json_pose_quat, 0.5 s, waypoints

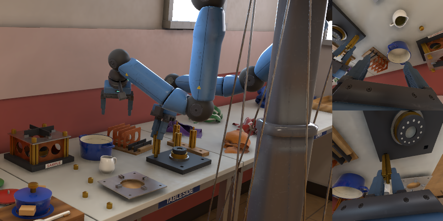R 369 273 113, -20 28 -94, -82 -57 0, 22. L 321 449 228, 42 -7 -91, 16 99 0, 86. Base. Camera -1261 707 613, 94 -27 -23, -26 -96 7
{"right": {"position": [0.369, 0.273, 0.113], "rotation": [0.080, -0.872, 0.458, 0.155], "gripper": 0.022}, "left": {"position": [0.321, 0.449, 0.228], "rotation": [0.215, 0.077, 0.974, -0.017], "gripper": 0.086}, "base": [0.000, 0.000, 0.000]}

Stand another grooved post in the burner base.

{"right": {"position": [0.369, 0.273, 0.102], "gripper": 0.000}}
